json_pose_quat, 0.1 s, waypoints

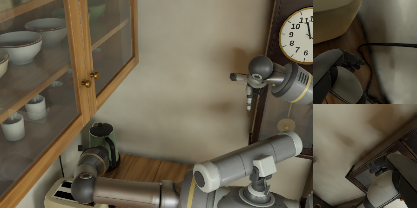R 428 53 588, 0 0 -100, 100 0 0, 81, tips 13 -10 103, 18 89 104, 3 90 105, -11 90 102, -24 88 86. L 402 742 172, 72 60 -34, 55 -19 82, 81, tips 12 11 103, 18 -88 105, 3 -89 106, -11 -90 103, -23 -85 87. Camera -676 90 1177, 84 23 -49, 27 -96 1
{"right": {"position": [0.428, 0.053, 0.588], "rotation": [0.000, 0.706, 0.708, 0.000], "gripper": 0.081, "thumb": [0.013, -0.010, 0.103], "index": [0.018, 0.089, 0.104], "middle": [0.003, 0.090, 0.105], "ring": [-0.011, 0.090, 0.102], "little": [-0.024, 0.088, 0.086]}, "left": {"position": [0.402, 0.742, 0.172], "rotation": [0.101, 0.525, 0.628, 0.565], "gripper": 0.081, "thumb": [0.012, 0.011, 0.103], "index": [0.018, -0.088, 0.105], "middle": [0.003, -0.089, 0.106], "ring": [-0.011, -0.090, 0.103], "little": [-0.023, -0.085, 0.087]}}

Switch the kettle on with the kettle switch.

{"done": true}
